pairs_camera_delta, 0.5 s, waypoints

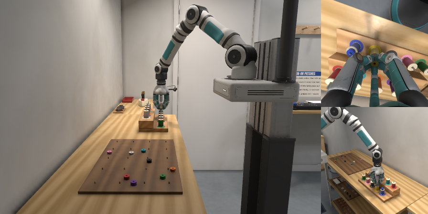R 4 2 1629, 0 98 18, -60 14 -78, 15, tips 0 -15 146, 15 -5 147, 10 13 147, -9 13 146, -15 -5 147. Base. Camera 396, 1 -98 -18

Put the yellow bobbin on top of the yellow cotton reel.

position x=+0 y=+13 z=+3 grip=-15 thumb thumb_x=+0 thumb_y=+7 thumb_z=-4 index index_x=-10 index_y=+3 index_z=-5 middle middle_x=-6 middle_y=-8 middle_z=-5 ring ring_x=+6 ring_y=-6 ring_z=-4 little little_x=+11 little_y=+2 little_z=-5 | base forward=+0 left=+0 turn_left=+0.0
